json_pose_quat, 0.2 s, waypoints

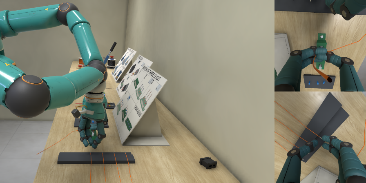R 466 -154 50, 0 0 -100, -65 76 0, 10, tips 0 -14 145, 12 13 146, -12 13 146. L 478 -33 47, 2 0 -100, -100 1 -2, 0, tips 0 -1 123, 12 6 126, -12 1 128. Base. Camera 421 -1019 435, 21 95 -22, 98 -19 9
{"right": {"position": [0.466, -0.154, 0.050], "rotation": [0.003, 0.348, -0.938, 0.002], "gripper": 0.010, "thumb": [0.000, -0.014, 0.145], "index": [0.012, 0.013, 0.146], "middle": [-0.012, 0.013, 0.146]}, "left": {"position": [0.478, -0.033, 0.047], "rotation": [0.006, -0.703, 0.712, -0.006], "gripper": 0.000, "thumb": [0.000, -0.001, 0.123], "index": [0.012, 0.006, 0.126], "middle": [-0.012, 0.001, 0.128]}, "base": [0.000, 0.000, 0.000]}

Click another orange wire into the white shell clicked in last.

{"right": {"position": [0.467, -0.154, 0.050], "rotation": [0.000, 0.348, -0.937, 0.000], "index": [0.012, 0.012, 0.146]}, "left": {"position": [0.480, -0.031, 0.038], "rotation": [0.006, -0.702, 0.712, -0.002], "gripper": 0.001, "thumb": [0.000, -0.008, 0.121], "index": [0.012, 0.010, 0.123], "middle": [-0.012, 0.009, 0.124]}, "base": [-0.001, 0.000, 0.000]}
